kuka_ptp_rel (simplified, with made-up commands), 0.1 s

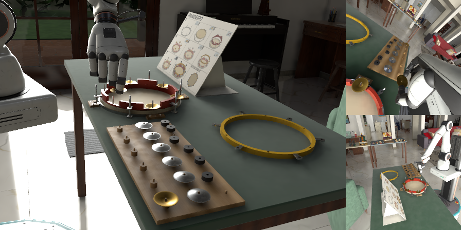R joints -3 1 140 -59 76 121, 355 -121 100, -1 -3 -100, -42 -91 3, 20, tips 24 38 155, 24 97 156, 9 62 94, -14 59 84, -30 57 76. Torso joints 489. Base. Camera -146 -936 426, 61 69 -38, 76 -64 6

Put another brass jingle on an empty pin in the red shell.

PTP_REL {A1 -4.18, A2 -0.25, A3 0.42, A4 -0.81, A5 -1.01, A6 -0.61}
GRIP(16.9)
